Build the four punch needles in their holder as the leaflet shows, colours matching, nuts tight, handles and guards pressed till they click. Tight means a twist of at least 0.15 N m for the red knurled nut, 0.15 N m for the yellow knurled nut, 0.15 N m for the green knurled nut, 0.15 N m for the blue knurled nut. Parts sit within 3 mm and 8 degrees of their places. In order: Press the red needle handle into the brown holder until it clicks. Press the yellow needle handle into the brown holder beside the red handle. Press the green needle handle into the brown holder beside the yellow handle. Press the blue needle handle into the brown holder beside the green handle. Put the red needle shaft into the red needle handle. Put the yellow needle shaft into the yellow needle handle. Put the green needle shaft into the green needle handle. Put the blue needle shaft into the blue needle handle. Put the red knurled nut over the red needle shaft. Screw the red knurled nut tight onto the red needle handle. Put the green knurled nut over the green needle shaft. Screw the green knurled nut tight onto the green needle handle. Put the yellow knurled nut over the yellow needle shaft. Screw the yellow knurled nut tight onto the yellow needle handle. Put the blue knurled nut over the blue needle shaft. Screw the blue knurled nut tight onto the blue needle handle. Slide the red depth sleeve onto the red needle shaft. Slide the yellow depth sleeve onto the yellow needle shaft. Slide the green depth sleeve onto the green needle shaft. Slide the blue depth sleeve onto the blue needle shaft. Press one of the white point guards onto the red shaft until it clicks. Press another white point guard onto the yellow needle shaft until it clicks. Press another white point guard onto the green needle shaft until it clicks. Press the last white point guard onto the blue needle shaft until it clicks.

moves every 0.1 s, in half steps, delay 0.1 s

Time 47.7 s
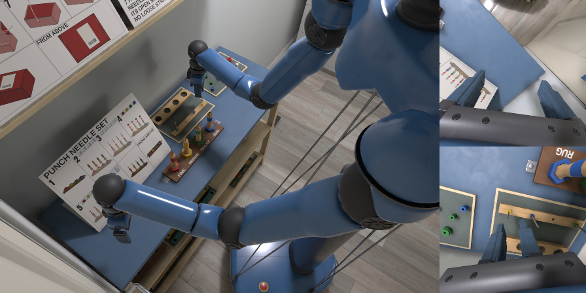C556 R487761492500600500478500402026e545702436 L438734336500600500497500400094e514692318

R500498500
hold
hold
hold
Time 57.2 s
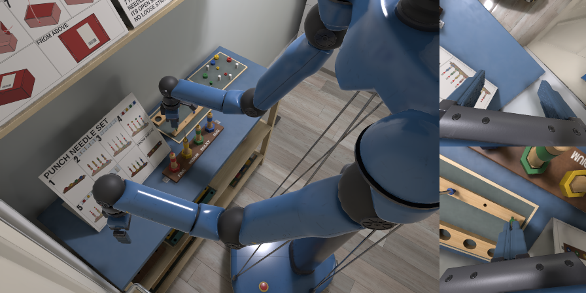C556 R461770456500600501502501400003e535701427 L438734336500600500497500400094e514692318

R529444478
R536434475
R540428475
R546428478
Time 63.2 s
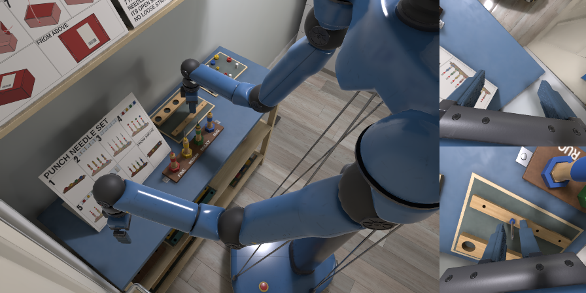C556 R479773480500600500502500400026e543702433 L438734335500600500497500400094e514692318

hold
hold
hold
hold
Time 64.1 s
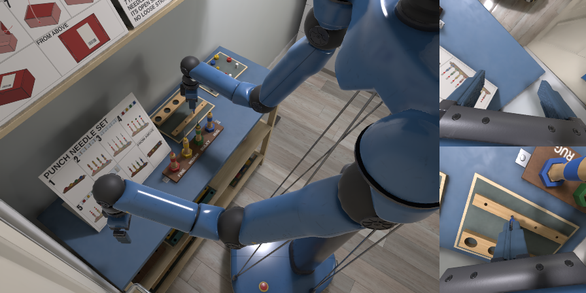C556 R479768480499600500502500400003e544703432 L438734336500600500497500400094e514692318

R523426481
R529424470
R531432456
R534444444
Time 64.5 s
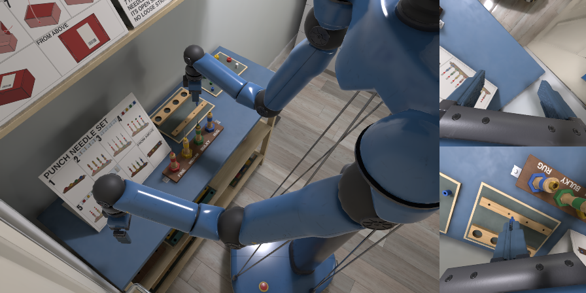C556 R484752476499600500502500400003e548705428 L438734336500600500497500400094e514692318

R539458441
R540470445
R539488455
R536502471
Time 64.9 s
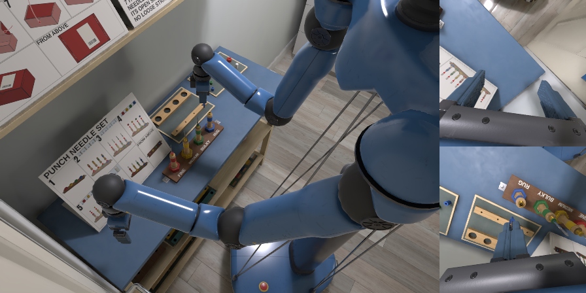C556 R492742463499600501502501400003e556707421 L438734335500600500497500400094e514692318

R522504485
hold
hold
hold
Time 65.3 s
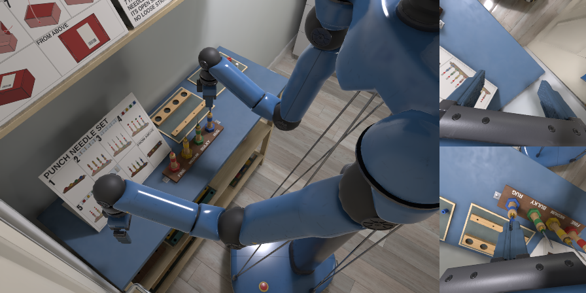C556 R497743459500600500502500400004e561708418 L438734335500600500497500400094e514692318

R498500500
R498502500
R498508500
R500514500
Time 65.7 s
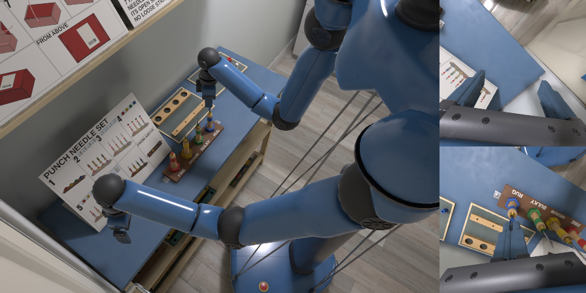C556 R497743459500600500502500400004e561708418 L438734335500600500497500400094e514692318

R500518500
R500518500
R500518500
R500516500
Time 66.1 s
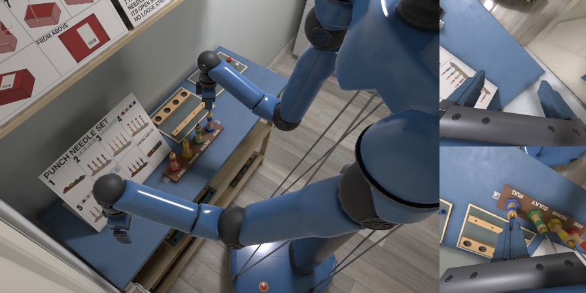C556 R496747459500600500502500400004e562708418 L438734336500600500497500400094e514692318

R500508500
hold
hold
R500502500500500500522
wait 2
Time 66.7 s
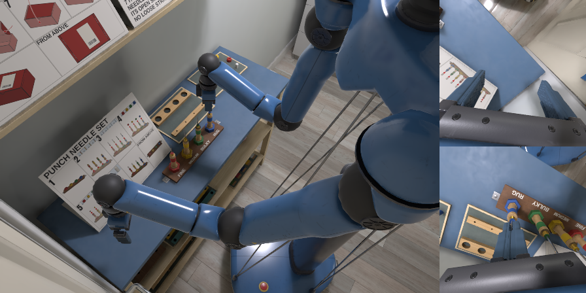C556 R496749459500600500502500400004e562708417 L438734335500600500497500400094e514692318

hold
hold
hold
hold
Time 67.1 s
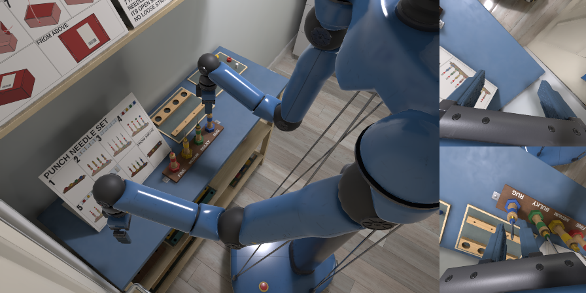C556 R496749459500600500502500400026e562708417 L438734336500600500497500400094e514692318

hold
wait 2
R478486499 L527506494
R456474500 L557514486
R447472517 L580518479
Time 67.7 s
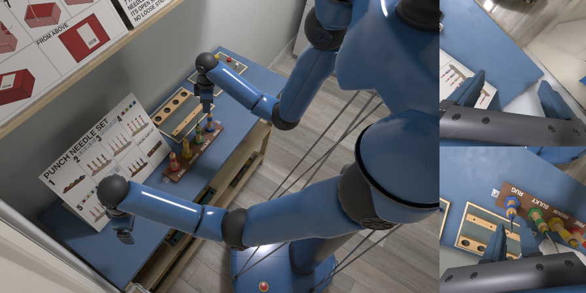C556 R493747459500600500502500400026e561708418 L442735334500600500497500400094e517693317

R448474539 L594520477
R458476565 L600522476
R474482583 L600522476
R498484583 L600518478
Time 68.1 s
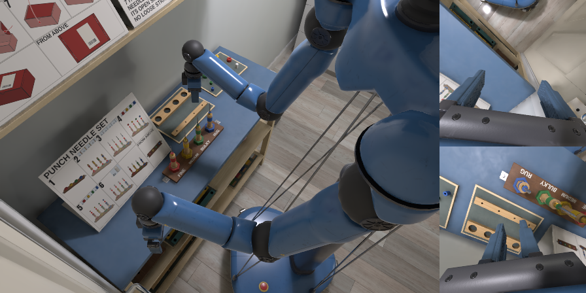C556 R483742470500600500502500400026e548705426 L463740329499600500497500400094e535703313

R522486570 L602516478
R553492554 L602514478
R575500541 L598510478
R573506525 L583508482
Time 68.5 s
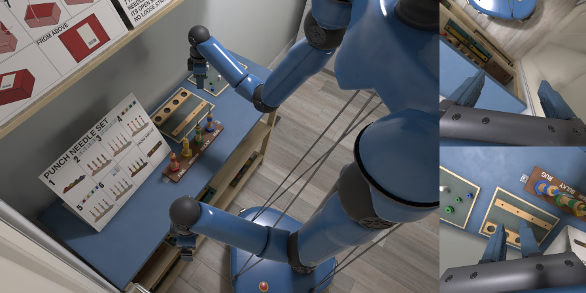C556 R490740485500600500502500400026e546703433 L485743324500600500497500400094e558708308

R555506514 L563506487
R529506506 L531504494
L506502499
hold
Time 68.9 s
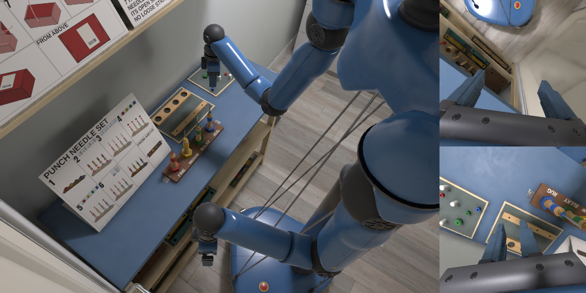C556 R501741487499600500502500400026e552705431 L497744322499600500497500400094e571708304

L498500500
hold
hold
L504498499
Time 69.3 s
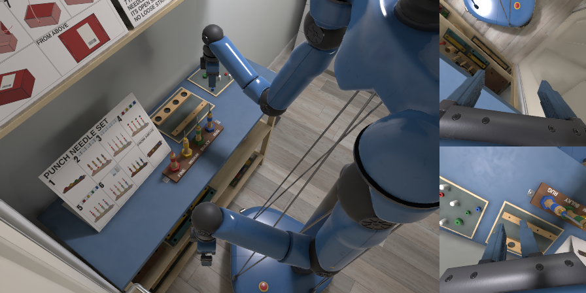C556 R500741487500600500502500400026e552705431 L496744322500600500497500400094e571708304

R502498500
R502498500
L500500500
hold
